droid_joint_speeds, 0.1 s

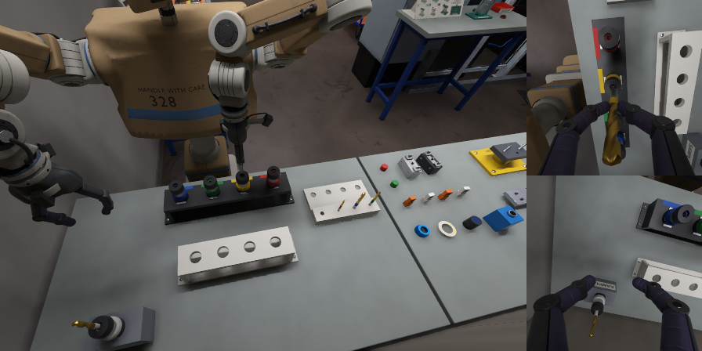R joints 136 16 -124 88 -73 43 54, 418 -211 291, 0 0 -100, -21 98 0, 50, tips 0 -34 146, 0 33 147. L joints 133 14 -103 125 -65 32 21, 276 124 244, 0 2 -100, 100 -3 0, 8, tips 0 12 146, 0 -13 146. Torso joints 546. Base. Camera 702 96 738, -58 13 -81, 19 98 2

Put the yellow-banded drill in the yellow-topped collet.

[0.00, 0.01, 0.00, 0.01, 0.00, 0.00, 0.01, 0.60, 0.000, 0.000, 0.000, 0.000, 0.000, 0.000, -0.03, 0.00, -0.01, 0.02, 0.01, -0.04, 0.01, 1.00, 0.000, 0.000, 0.000, 0.000, 0.000, 0.000, 0.000, 0.000, 0.000, 0.00]
